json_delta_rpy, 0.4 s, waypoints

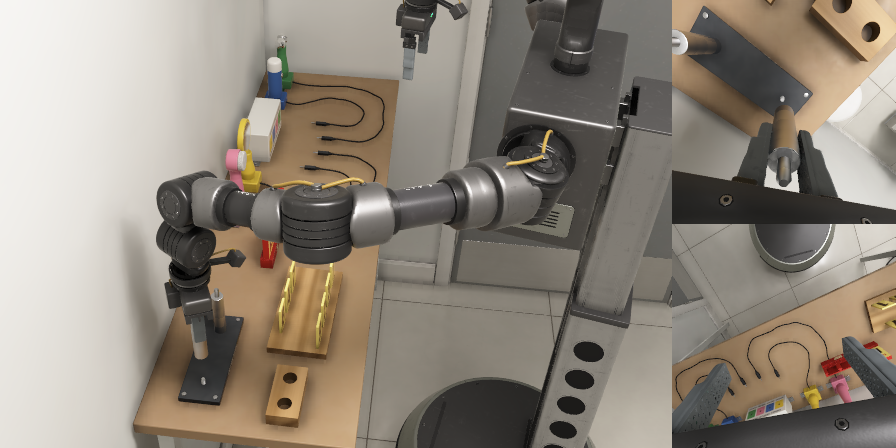R 361 -138 415, 0 0 -100, 0 100 0, 110. L 572 501 166, 0 0 -100, -60 80 0, 24. Base. Camera 36 1358 1239, 24 -73 -64, -95 -33 2

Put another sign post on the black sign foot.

{"right": {"position": {"x": 0.4, "y": -0.1, "z": -0.3}}, "left": {"position": {"x": 3.4, "y": -0.2, "z": -22.4}, "rotation": {"roll": 0.2, "pitch": -0.3, "yaw": 5.4}, "grip": 0.00}, "base": {"forward": 0.1, "left": 0.0, "turn_left": 0.0}}
